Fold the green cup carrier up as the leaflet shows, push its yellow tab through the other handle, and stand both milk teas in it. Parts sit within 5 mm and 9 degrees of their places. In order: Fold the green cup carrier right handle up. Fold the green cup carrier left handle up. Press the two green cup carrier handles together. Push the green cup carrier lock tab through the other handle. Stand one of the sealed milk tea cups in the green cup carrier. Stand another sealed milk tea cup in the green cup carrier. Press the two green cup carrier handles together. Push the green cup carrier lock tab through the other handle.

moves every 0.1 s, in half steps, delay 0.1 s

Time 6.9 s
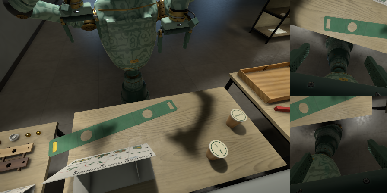C550 R432576390500600500405500469110e365547405 L525584383500600499405500469110e563539445

B509456518
B508460516
B507465515
B506470513
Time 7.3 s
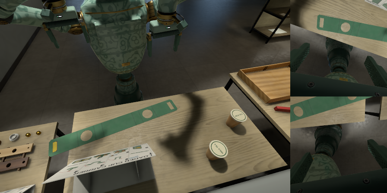C550 R421576380501600500407500465110e355547391 L515584377500600499406500465110e550539442

B506475511
B504480508
B503485506
B502490504
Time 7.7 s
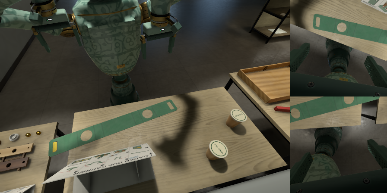C550 R416576374501600500407500462110e349547384 L510584374500600499407500462110e544539439

hold
hold
hold
hold
